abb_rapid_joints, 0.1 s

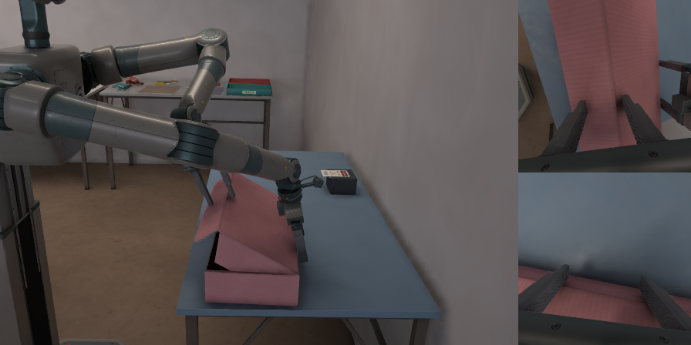R joints 81 9 -111 59 86 -53 -124, 783 -35 74, 24 11 -96, -1 -99 -12, 120. L joints 104 11 -121 121 64 -67 25, 538 6 205, 38 -2 -92, 92 -4 38, 61. Torso joints 819. Base. Camera 620 -1260 752, 2 94 -34, 100 -1 3
T_ROB_R: MoveAbsJ [81.3,9.5,-110.8,58.5,85.9,-52.5,-124.3], vmax, fine, tool0;
T_ROB_R: g_MoveTo 119.7;
T_ROB_L: MoveAbsJ [103.7,11.3,-120.6,121.3,63.7,-67.3,25.2], vmax, fine, tool0;
T_ROB_L: g_MoveTo 60.5;
Set_torso [818.7];
Set_base [0.0,0.0,0.0];

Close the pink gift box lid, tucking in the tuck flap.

T_ROB_R: MoveAbsJ [81.2,9.4,-110.8,58.5,86.0,-52.5,-124.2], vmax, fine, tool0;
T_ROB_L: MoveAbsJ [102.8,11.0,-121.4,120.5,61.1,-67.5,26.0], vmax, fine, tool0;
T_ROB_L: g_MoveTo 59.8;
Set_base [0.0,-0.1,0.0];
